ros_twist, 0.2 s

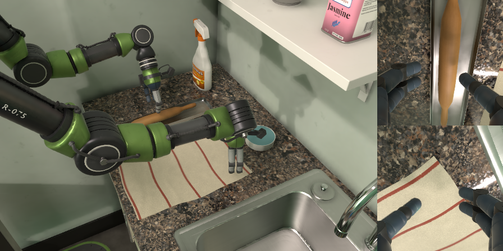R 666 -173 59, 2 -5 -100, -46 -89 3, 52, tips 0 -35 146, 12 34 147, -12 34 147. L 549 178 75, 2 3 -100, -5 -100 -3, 52, tips 0 35 145, 12 -34 146, -12 -34 146. Camera 262 -746 837, 30 67 -67, 90 -43 -3

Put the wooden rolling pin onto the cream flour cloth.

right_twist: {linear: {x: 0.000, y: 0.014, z: 0.000}, angular: {x: 0.10, y: 0.03, z: -0.11}}
right_gripper: {position: 0.052}
right_thumb: {thumb_x: 0.000, thumb_y: 0.000, thumb_z: 0.000}
right_index: {index_x: 0.000, index_y: 0.000, index_z: 0.000}
right_middle: {middle_x: 0.000, middle_y: 0.000, middle_z: 0.000}
left_twist: {linear: {x: -0.016, y: -0.011, z: 0.003}, angular: {x: -0.06, y: 0.02, z: 0.10}}
left_gripper: {position: 0.052}
left_thumb: {thumb_x: 0.000, thumb_y: 0.000, thumb_z: 0.000}
left_index: {index_x: 0.000, index_y: 0.000, index_z: 0.000}
left_middle: {middle_x: 0.000, middle_y: 0.000, middle_z: 0.000}
